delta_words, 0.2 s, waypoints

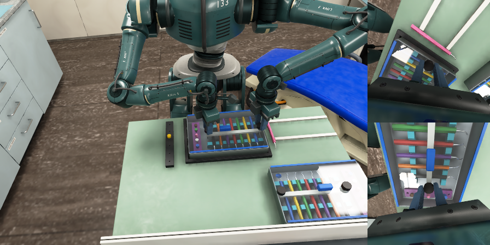R 30 734 663, 0 100 0, 30 0 -95, 25. L 222 734 670, 0 100 0, 40 0 -92, 24. Base. Camera 1647, -6 72 69, 100 8 0

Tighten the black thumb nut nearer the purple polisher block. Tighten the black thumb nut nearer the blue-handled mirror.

R right 0 tipaway 0 open 14 L left 1 away 1 tipaway 0 open 15 B500500500
